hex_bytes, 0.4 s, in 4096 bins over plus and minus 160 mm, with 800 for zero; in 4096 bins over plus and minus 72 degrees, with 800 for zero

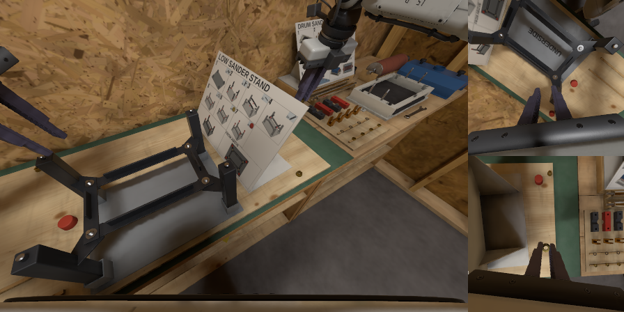R 217 294 492, -6 98 19, 94 -1 33, 16. L -339 220 221, -7 97 23, -27 21 -94, 27. Base. Head 0 50. Camera 505, 0 77 64, 100 0 0

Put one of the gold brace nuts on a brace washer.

7CD69C57581F7FC774ED6800800800800800800CA0800800800800800
